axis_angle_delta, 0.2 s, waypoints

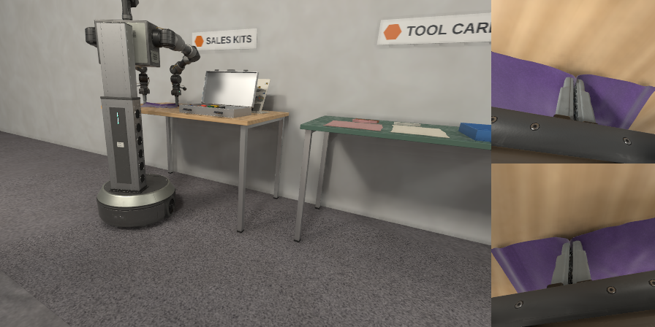R 530 -150 829, 0 0 -100, -100 2 0, 2. L 539 150 830, 0 0 -100, 100 -2 0, 2. Base. Camera -1816 -971 1007, 96 8 -28, 9 -100 4

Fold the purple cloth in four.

right position: 1.0 -0.2 4.5; rotation: -0.63 0.78 -0.07 0.1; gripper: 0.5
left position: 1.0 -0.2 4.5; rotation: 0.19 0.19 -0.96 0.5; gripper: 0.0
base: 0.0 0.0 0.0
